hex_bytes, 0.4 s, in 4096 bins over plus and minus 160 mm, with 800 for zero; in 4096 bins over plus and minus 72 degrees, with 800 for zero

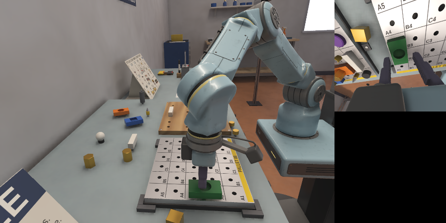R 60 300 338, -1 100 -1, 15 1 99, 45. Base. Camera 359, -2 38 92, 100 5 0

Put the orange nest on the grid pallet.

B7F90B7328DA876AD67E4800800800
